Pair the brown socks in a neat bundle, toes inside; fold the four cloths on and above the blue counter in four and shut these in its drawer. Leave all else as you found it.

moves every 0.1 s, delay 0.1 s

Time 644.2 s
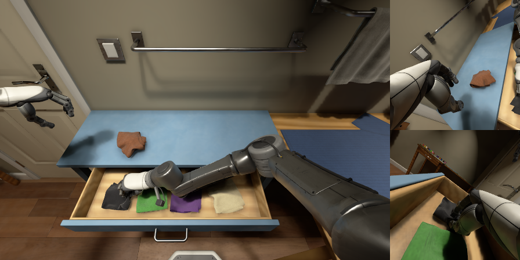C547 R435668315463593501407463502001t517544633i525561635m506561635r489557631e559602319 L391592347511599513438517424047t513481634i525418635m507418635r489417631e353520241 E500547

R495492499t500506498
R493490500t500506498
R492488500500500499500t500506498
R492487500t500506498
R491487500t500506498
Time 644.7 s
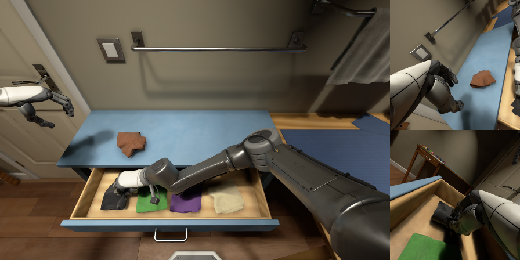C547 R431664315463593501407463502001t517544633i525561635m506561635r489557631e555598321 L391592347511599513438517424047t513481634i525418635m507418635r489417631e353520241 E500547

R491488500t500506498e487486506
R491488500t500506498e486485506
R491488501t500506498e487487505
R490487501500500499500t500506498e487488504
R489486501t500506498e486487504
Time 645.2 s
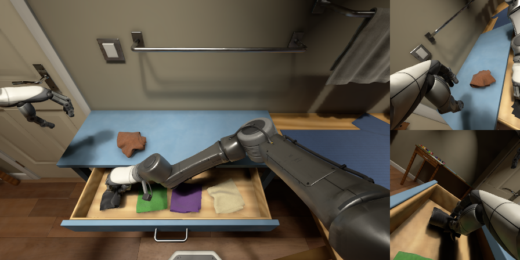C547 R426658316464593501407464502001t517544633i525561635m507561635r489557631e550591324 L391592347511599513438517424047t513481634i525418635m507418635r489417631e353519241 E500547

R488486501t500506498e485488503
R488486502t500506498e485487503
R488486502t500506498
R488486502t500506498
R489486503t500506498
